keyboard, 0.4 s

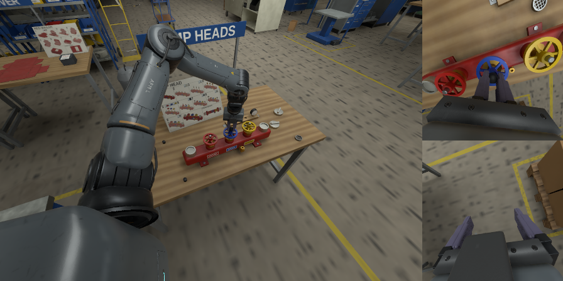R 239 747 -238, 46 88 13, 26 0 -96, 94. L 107 593 556, 0 100 0, 99 0 -13, 19. Base. Head 75 52. Camera 1594, 0 78 62, 100 0 0

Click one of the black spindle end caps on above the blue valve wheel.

L> f8 x18
